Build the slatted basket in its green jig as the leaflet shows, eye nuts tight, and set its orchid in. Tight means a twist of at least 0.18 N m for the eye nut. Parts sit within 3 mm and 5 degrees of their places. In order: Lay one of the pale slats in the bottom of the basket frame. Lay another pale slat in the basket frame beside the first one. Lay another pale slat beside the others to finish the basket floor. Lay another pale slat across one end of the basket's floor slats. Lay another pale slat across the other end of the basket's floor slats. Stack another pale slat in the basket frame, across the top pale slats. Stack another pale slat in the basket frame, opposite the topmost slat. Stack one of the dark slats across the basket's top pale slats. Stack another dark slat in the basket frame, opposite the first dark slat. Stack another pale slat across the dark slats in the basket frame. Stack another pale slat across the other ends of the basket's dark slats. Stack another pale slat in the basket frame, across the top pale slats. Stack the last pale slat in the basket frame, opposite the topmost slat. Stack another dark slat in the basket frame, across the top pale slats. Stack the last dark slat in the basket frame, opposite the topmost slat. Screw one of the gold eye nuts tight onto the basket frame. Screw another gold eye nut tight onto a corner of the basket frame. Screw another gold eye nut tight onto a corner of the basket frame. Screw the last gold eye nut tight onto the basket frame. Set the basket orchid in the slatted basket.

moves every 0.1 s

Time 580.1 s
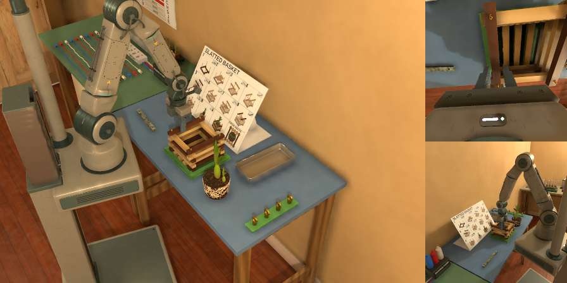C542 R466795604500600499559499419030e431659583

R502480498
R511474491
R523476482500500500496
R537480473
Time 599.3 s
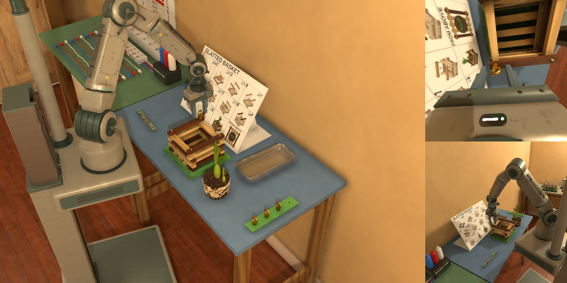C542 R484788618500600501417500444042e425667601

R501500499500438500500
R500499500500438500500
R500499500500438500500
R500499500500438500500
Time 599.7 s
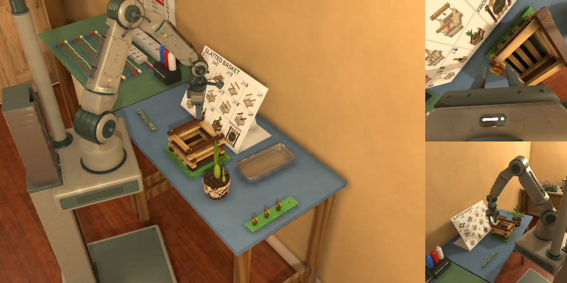C542 R485788618500600501491501400042e431664594

R500500500500438500500e511497487
R500500500500438500500
R500500500500438500500
R501500500500438500500
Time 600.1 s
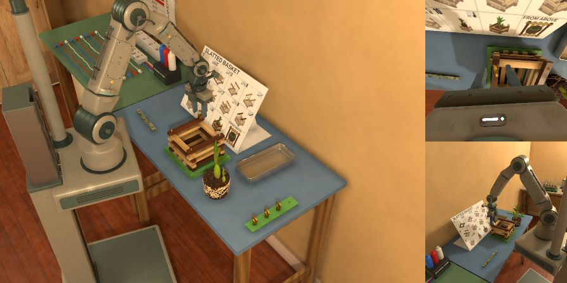C542 R485788618499600501571501429042e436663588

R500500500500438500500
R500500500500438500500
R500500500500439500500
R500500500500439500500
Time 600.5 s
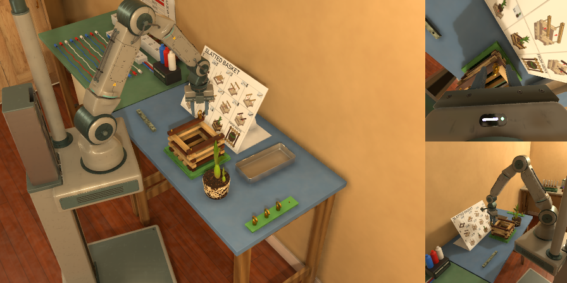C542 R485787618499600500598501519042e441662582

R500500500500438500500e509501489
R500500500500438500500
R500500500500438500500
R500500500500438500500
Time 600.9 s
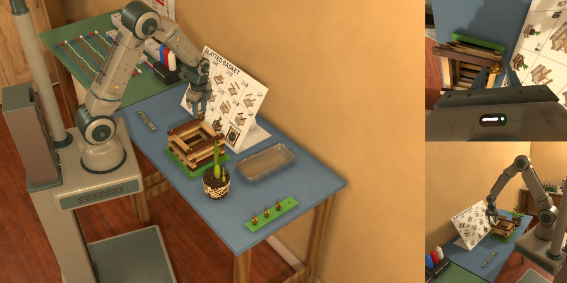C542 R485787618499600500548501588042e446663577

R500500500500438500500
R500500500500439500500
R500500500501447500500
R500499500501458500460
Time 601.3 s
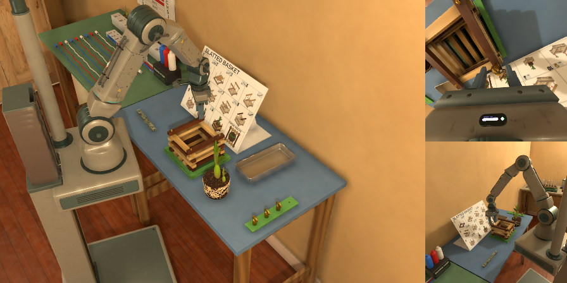C542 R485787618500600500471500596042e450664571

R500500500500475500460
R500500500500490500460e500500501
R500500499500499500486
R500500500
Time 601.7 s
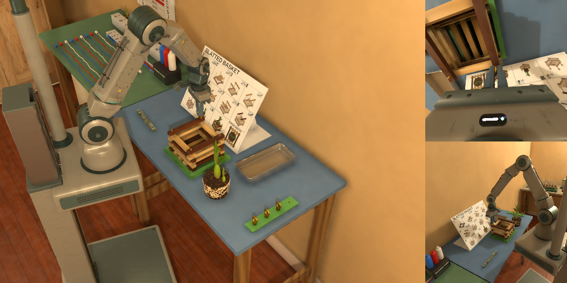C542 R485787618500600499457500590005e451664570

hold
hold
hold
R500500500500516500500
R500500500500533500500
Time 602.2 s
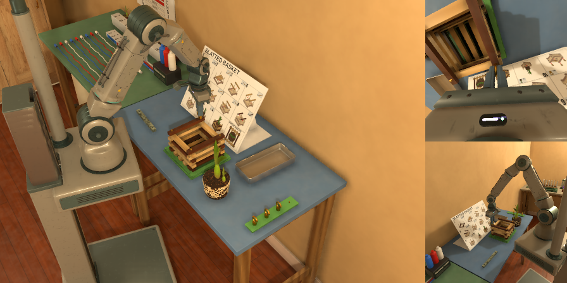C542 R485787618500600500470500595005e451664570

R500500500500548500500
R500500500500556500500
R500500500500561500500
R500500499500562501500
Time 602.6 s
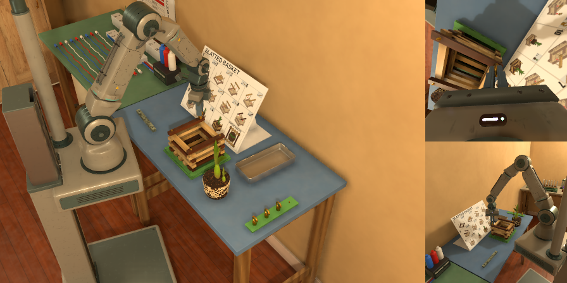C542 R485787618500600500547500588005e447663575

R500500499500562501500
R500500499500563501500
R499500499500563500500
R499500499500562500500
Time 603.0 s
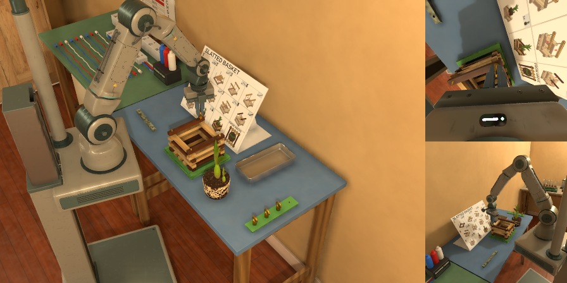C542 R485787618499600501598500520005e442662580

R499500499500562501500
R500501499500562501500e487502517
R500501499500563501500
R499501499500563501500
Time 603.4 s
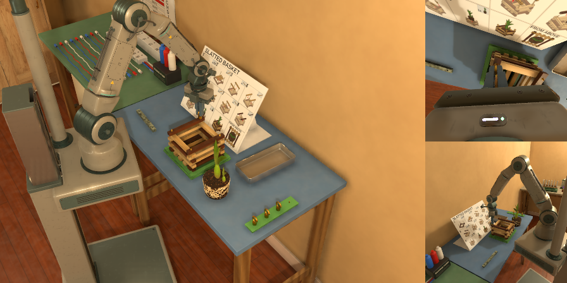C542 R485788618500600501578501437005e437663586

R499501499500562501500
R499501499500562501500
R499501499500562501500
R499501499500562501500
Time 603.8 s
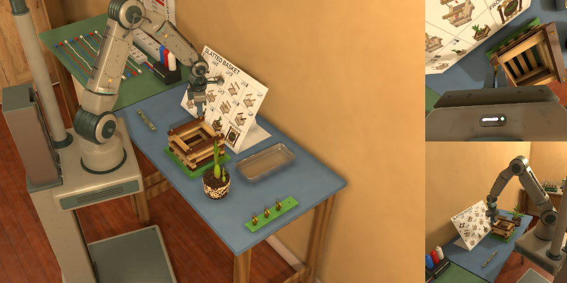C542 R485788618500600501513501401005e432664592

R499501499500562501500
R499501499500563501500
R499501499500563501500
R499501499500562500500e486509521
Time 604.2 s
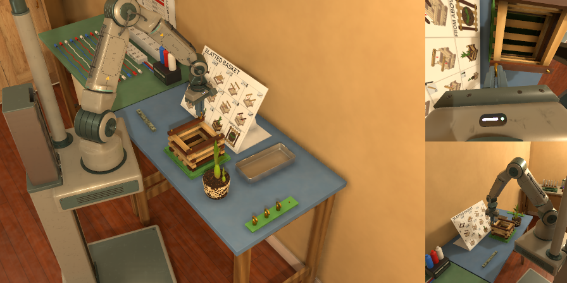C542 R485788618500600500432500427005e427666599

R499501499500562500500
R499501500500562500500
R499501500500562500500
R499501500500561500500
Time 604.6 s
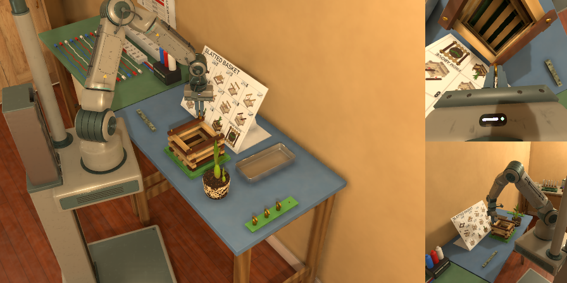C542 R485788618499600500400499506005e421670607

R500501500500552500500
R500501500500540500537
R500501500500523500500
hold
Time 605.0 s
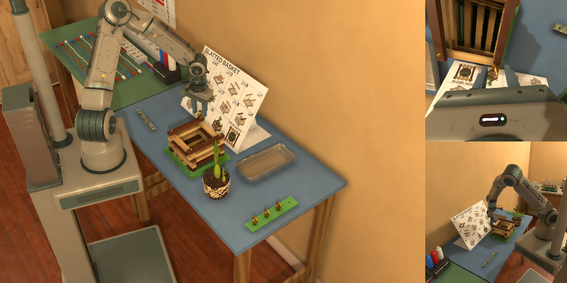C542 R484788618499600500421499561042e418674613

hold
R500500499500497500500
R500500499500484500500e501498497
R500500500500468500500
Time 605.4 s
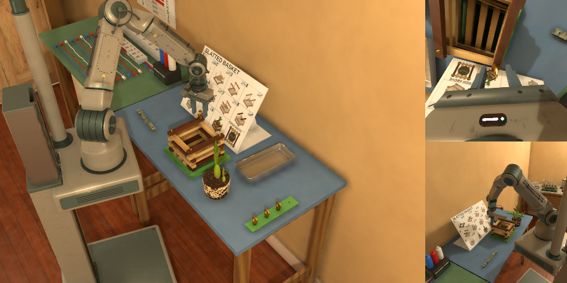C542 R484788618499600500416499554042e418673612

R500500500500453500500
R500499500500444500500
R500500499500439500500
R500500500500438500500
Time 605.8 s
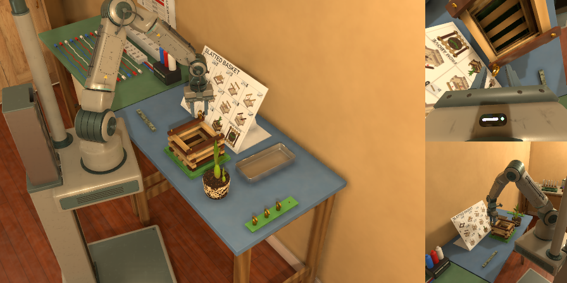C542 R484788618499600500404499472042e423669605

R500500500500438500500
R500499500501438500500
R500499499501438500500e513492483
R501499499500438500500
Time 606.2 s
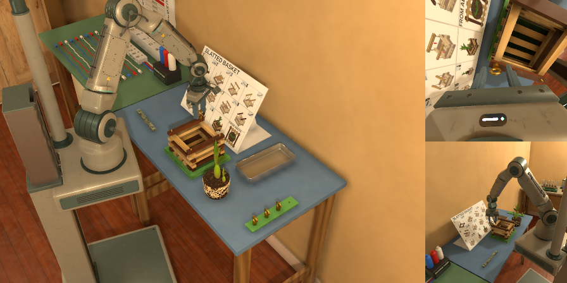C542 R485788618500600501450501414042e429665597

R500500500500438500500
R500500501500438500500
R500500500500438500500
R500500500500438500500
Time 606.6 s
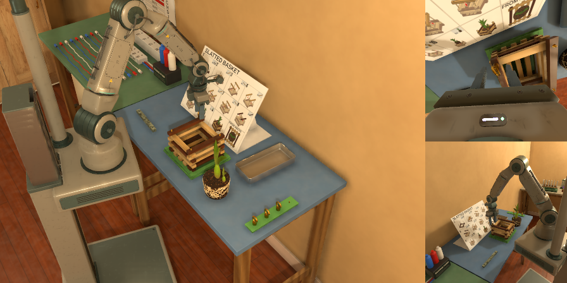C542 R485788618499600501544501410042e434663591

R500500500500438500500
R501499500500438500500
R500500500500438500500
R500500500500438500500e509500488
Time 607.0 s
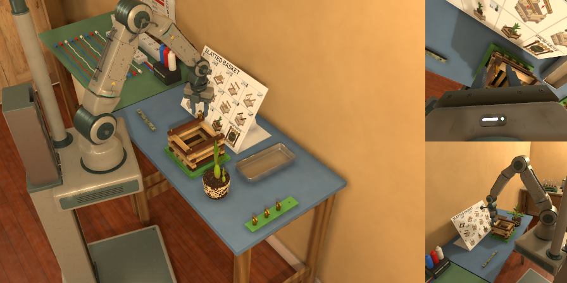C542 R485788618499600500597501477042e439663585

R500500500501438500500
R500499500501438500500
R500500500500438500500
R500500500500438500500
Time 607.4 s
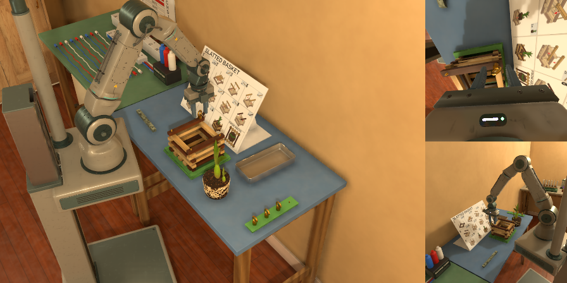C542 R485788618499600500586501551042e443663579

R500500500500438500500
R501500499500439500500
R500500500500438500500e509502489
R500500500500440500500
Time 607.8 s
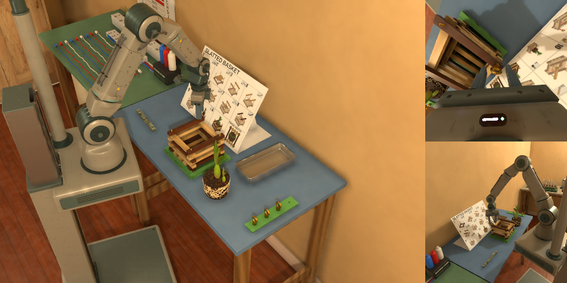C542 R485788618499600499506501600042e448664574

R500500500501447500500
R500500499501457500460
R500500500500475500460
R499500501500490500462
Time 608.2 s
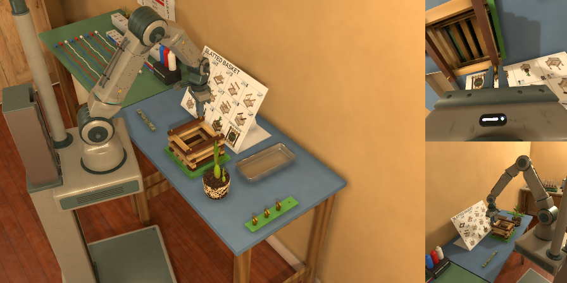C542 R485787618500600499457501590005e451664570

R500500500500499500500
hold
hold
R500500500500516500500
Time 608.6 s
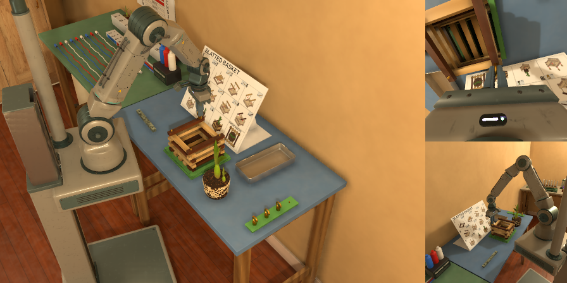C542 R485787618500600499458500591005e452664570

R500500500500533500500
R500500500500547500500
R500500500500554500500
R500500500500558500500
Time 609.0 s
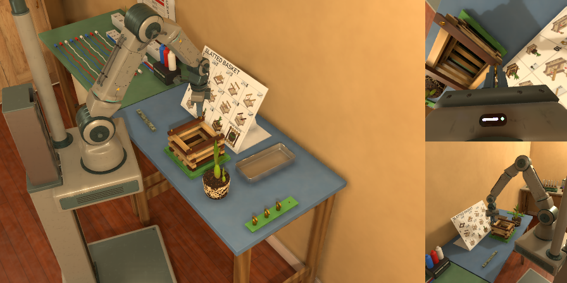C542 R485787618499600500524500597005e448663573

R500500500500560500500
R500500500500560500500
R500500500500559500500
R500500500500559501500e488499516
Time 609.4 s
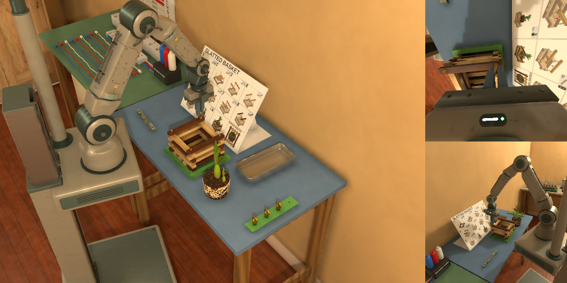C542 R485788618499600501588500547005e444663578

R500500499500560501500
R500500499500560500500
R500500499500559500500
R500500499500559501500
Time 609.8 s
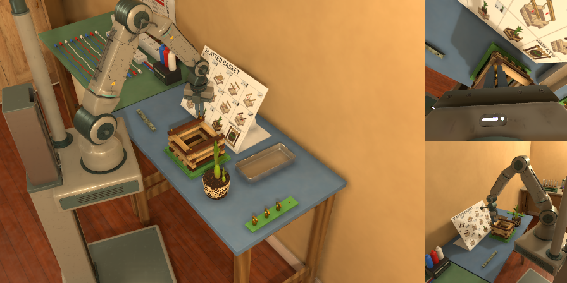C542 R485788618500600501594501466005e439662584

R499500500500560501500
R499500500500560501500
R499500500500559501500
R499500499500559501500
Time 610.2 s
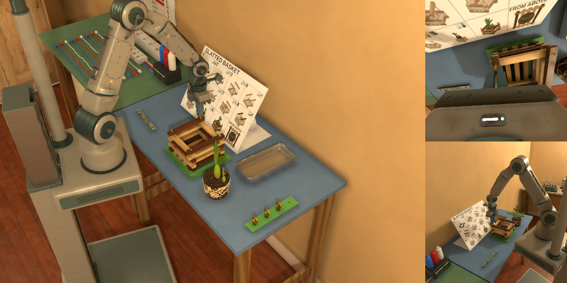C542 R485788618500600501538501407005e435663590

R499501499500559501500
R499501499500560501500
R500501499500560500500e486506519
R499501499500560500500
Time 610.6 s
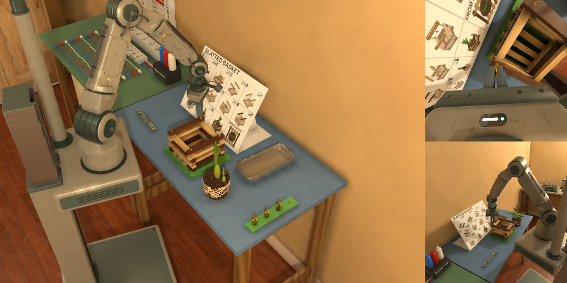C542 R485788618500600501456501410005e429665596

R499501499500558500500
R499501500500550500500
R499501500500539500537
R500501500500522500500
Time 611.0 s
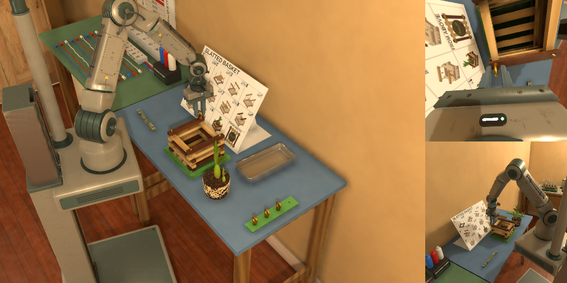C542 R484788618500600500411500455035e425667602

R500500499500508500500
hold
R500500499500497500500
R500500500500484500500
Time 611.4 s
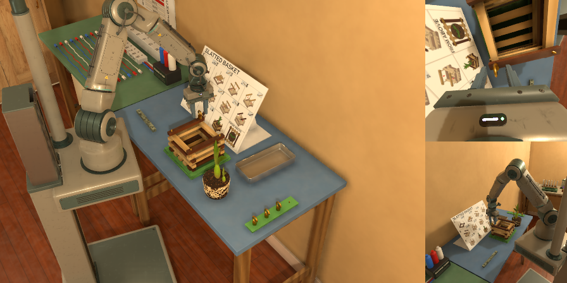C542 R484788618500600500411500455042e425668603

R500500500500469500500
R500500500500454500500
R500500500500444500500
R501500500500440500500e512494484
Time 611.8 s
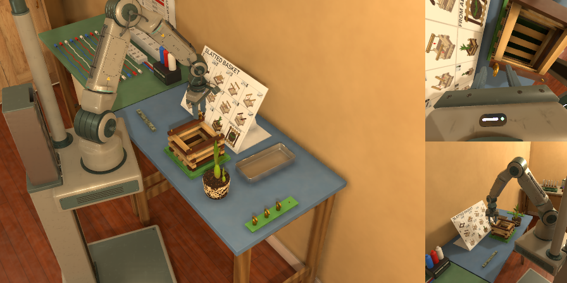C542 R484788618500600500449500414042e429665598

R501500499500439500500
R500499500500439500500
R500499500500438500500
R500500500500439500500
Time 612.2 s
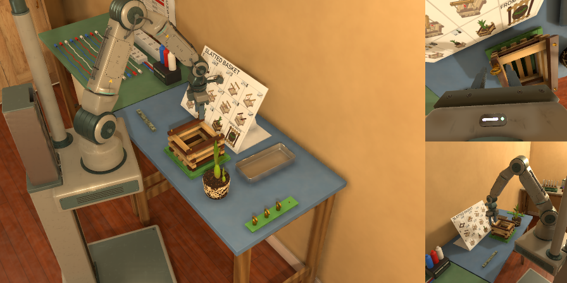C542 R485788618500600501542501409042e434663591

R500500500500439500500
R500500500500439500500e511499488
R500500500500440500500
R500500500500447500500
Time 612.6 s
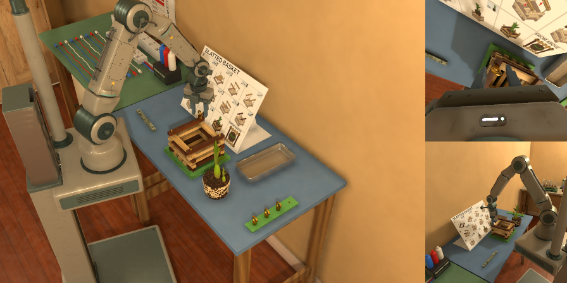C542 R485788618499600501596501472042e438663585

R500500500500458500460
R500499500500475500460
R500499500500490500472
hold
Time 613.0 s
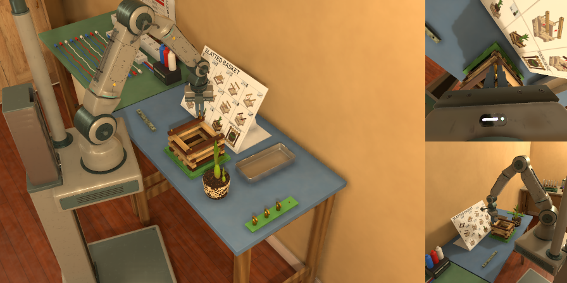C542 R485788618499600501600501502005e441663582

hold
hold
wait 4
R500499500500516500500
R500499500500532500500
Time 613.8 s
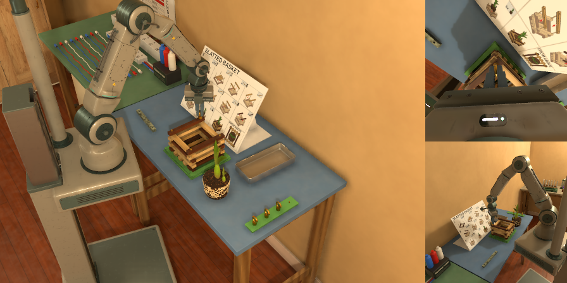C542 R485788618499600501599501488005e440663583

R500499500500543500500
R500499500500546500500
R500499500500548500500
R500499500500549500500
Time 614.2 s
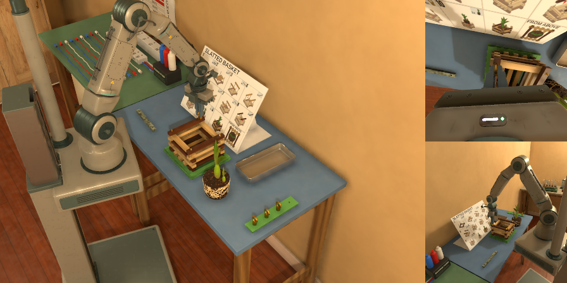C542 R485788618500600501577501437005e437663587

R500499500500549500500
R500499499500549500500e489502514
R500499499500550500500
R500499499500550500500
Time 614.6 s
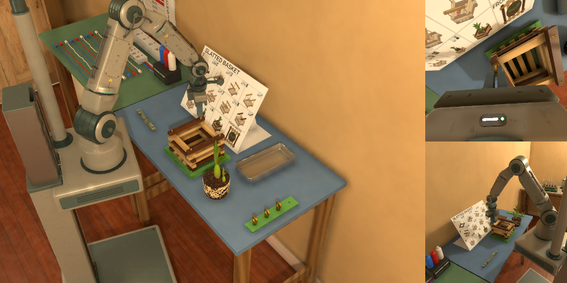C542 R485788618500600501510501400005e433664592

R500499500500546500500
R500499500500540500500
R500500499500537500500
R500499499500537500500
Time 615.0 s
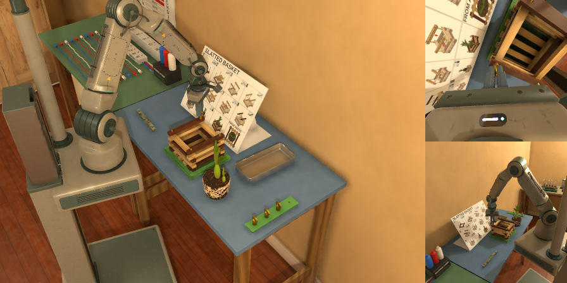C542 R485788618500600500454500411005e429665597

R500499499500537500500
R500500499500537500500
R499500499500537500500
R499500499500536500500e490506512
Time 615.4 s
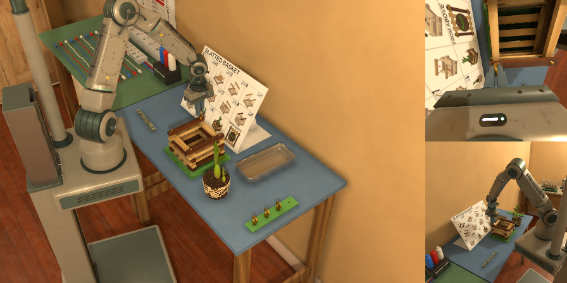C542 R485788619500600500417500445005e426667601

R499500499500528500500
R500500499500519500500
R500499499500514500500
R500500499500498500500
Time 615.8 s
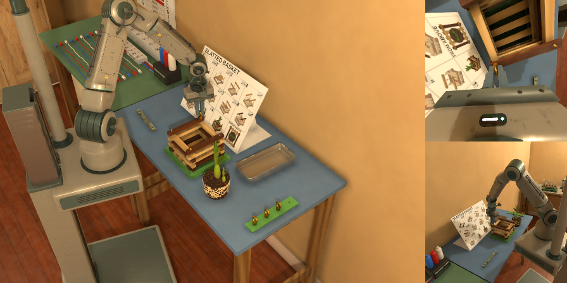C542 R485788618499600500406500467007e424668604

hold
hold
hold
hold
R500499499500501500520
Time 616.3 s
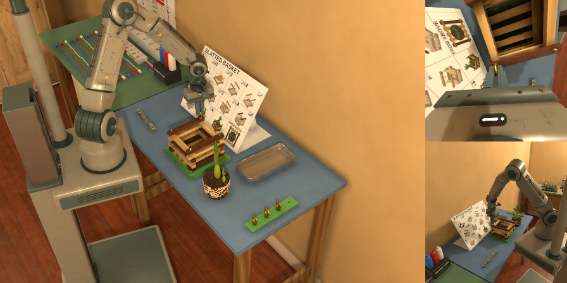C542 R485788619499600500408500460006e425668603

hold
hold
hold
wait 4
R499501501
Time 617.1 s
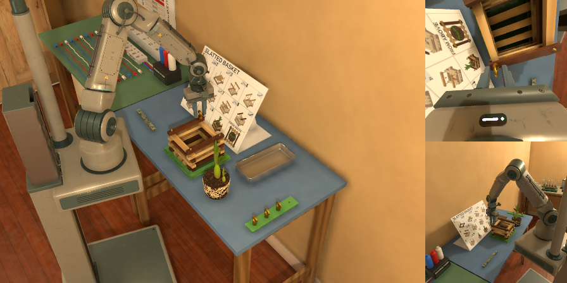C542 R485788618499600500408500461026e424668603

hold
hold
hold
R501489499
